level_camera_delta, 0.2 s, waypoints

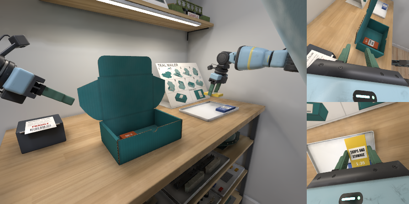R 360 179 847, -16 97 21, 79 0 61, 54. L -245 92 378, 51 57 64, 78 1 -63, 44. Base. Camera 1086, 0 26 96, 100 1 0

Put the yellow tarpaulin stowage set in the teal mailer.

R500474500500500499492 L500500500 B500500500
